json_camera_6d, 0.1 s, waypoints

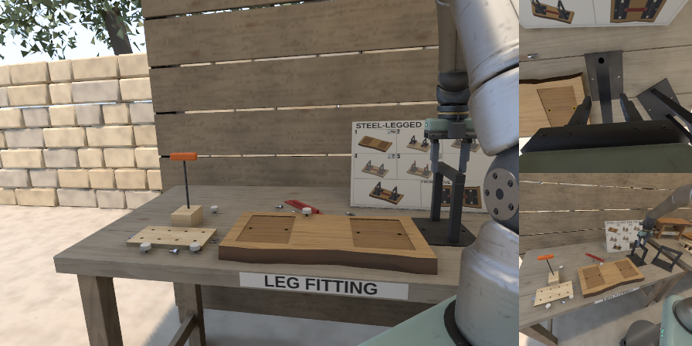R 469 -14 805, 4 98 22, 98 1 -22, 52. Camera 355, -4 -97 -22
{"arm": {"position": [0.469, -0.014, 0.805], "rotation": [0.211, -0.221, 0.952, 0.976, 0.005, -0.216], "gripper": 0.052}}

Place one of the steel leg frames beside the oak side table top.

{"arm": {"position": [0.469, -0.007, 0.807], "rotation": [0.200, -0.216, 0.956, 0.979, 0.004, -0.204], "gripper": 0.052}}
